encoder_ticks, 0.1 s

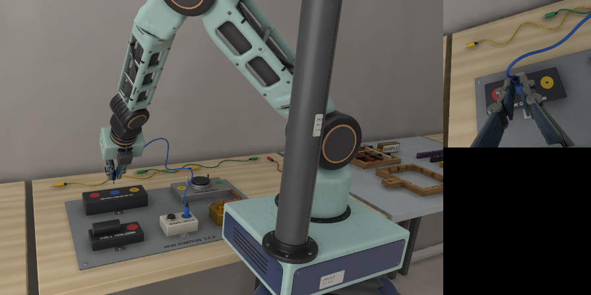R joints -85 41 -46 121 -54 3 107, 492 297 111, 64 1 -77, 0 -100 0, 11. Torso joints 403. Base. Camera -506 491 524, 84 -44 -31, -44 -89 6
1086,2514,1523,3424,1429,2080,3264,11,403,0,0,2048

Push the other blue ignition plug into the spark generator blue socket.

1078,2525,1514,3426,1433,2070,3268,6,403,0,0,2048
